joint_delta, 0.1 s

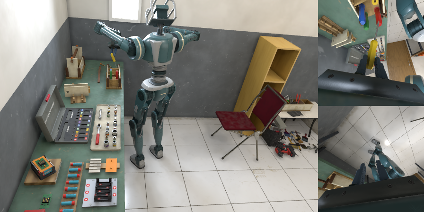R joints 89 79 -88 117 -74 94 94, 337 -326 273, -19 18 -96, -82 -57 6, 31. L joints 112 31 -124 102 123 -112 0, 337 246 307, -58 49 -65, -78 -57 26, 22. Torso joints 494. Base. Camera -1430 1192 1143, 62 -55 -56, -60 -79 11

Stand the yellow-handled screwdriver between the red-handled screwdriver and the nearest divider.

R499500499500500499499500 L494452483474543490596478
